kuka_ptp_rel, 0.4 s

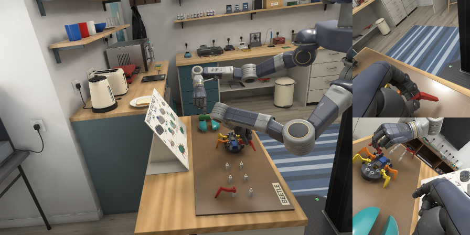R joints 31 70 -52 37 100 -95 -88, 598 -202 941, 0 25 -97, 0 97 25, 62, tips 15 -6 124, 15 99 125, 6 44 74, -10 40 66, -22 39 59. L joints 23 65 -75 65 104 -98 -75, 423 56 886, -25 7 -97, 53 85 -7, 0, tips 15 -39 124, 24 -53 125, 6 -54 126, -10 -42 56, -22 -42 51. Torso joints 563. Base. Camera 643 1006 1480, 8 -90 -42, -99 -4 -12

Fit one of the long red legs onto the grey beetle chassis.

R: GRIP(62.2)
L: PTP_REL {A1 -0.06, A2 -0.20, A3 0.00, A4 -0.42, A5 -0.01, A6 -0.19, A7 -0.74}
